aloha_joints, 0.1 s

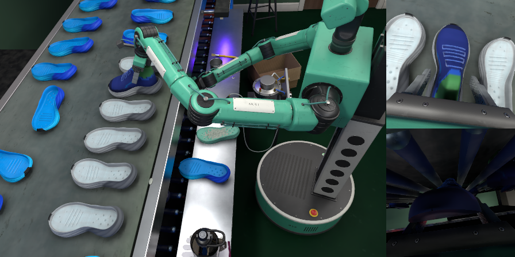R joints 52 20 -72 71 0 -35 -115, 814 -58 735, 86 25 -45, -28 96 0, 90. L joints 103 26 -84 62 75 -89 -129, 820 236 1127, 42 11 -90, 29 -96 2, 82. Torso joints 570. Base. Camera 151 981 1920, 32 -53 -78, -92 -38 -11
[1.804, 0.456, -1.472, 1.075, 1.312, -1.555, -2.246, 0.74, 0.902, 0.352, -1.251, 1.244, 0.004, -0.608, -2.013, 0.81, 0.570, 0.000, 0.000, 0.000]

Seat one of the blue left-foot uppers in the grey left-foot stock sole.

[1.857, 0.492, -1.469, 1.196, 1.288, -1.582, -2.208, 0.74, 0.810, 0.445, -1.188, 1.467, -0.114, -0.683, -1.979, 0.72, 0.572, 0.000, 0.000, 0.000]
